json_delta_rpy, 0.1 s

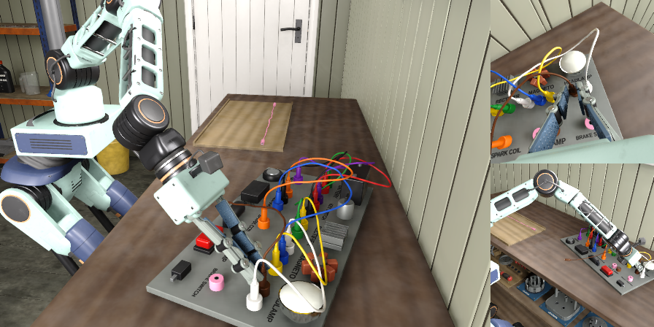R 570 -538 62, 64 -23 -73, -35 -94 -1, 19. Base. Camera 600 -1015 446, -8 91 -40, 100 9 0

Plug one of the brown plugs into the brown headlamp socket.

{"arm": {"grip": 0.18}}
